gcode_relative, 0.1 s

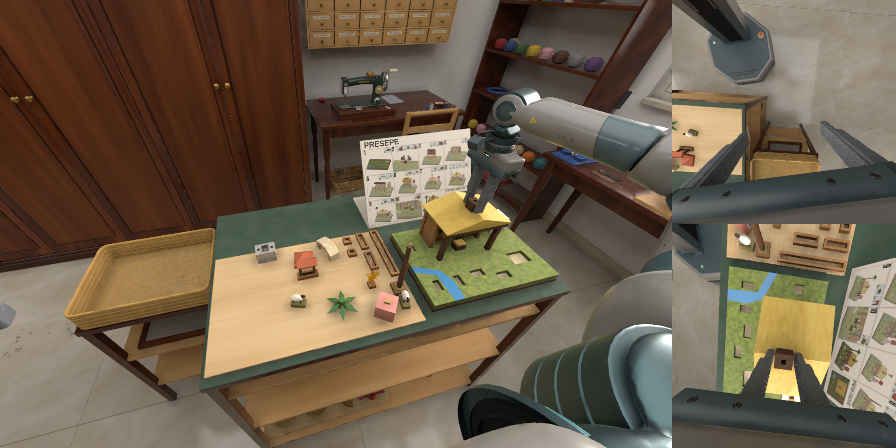R 483 -652 995, 0 0 -100, 98 -22 0, 37. L 462 316 1150, 0 0 -100, 0 100 0, 128. Base. Head -27 41. Camera 129 -39 1448, 67 -34 -66, -45 -89 0

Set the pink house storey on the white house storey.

T1 G91 G1 X-1.4 Y6.1 Z13.6 A0.0 B0.0 C1.2 S36.9
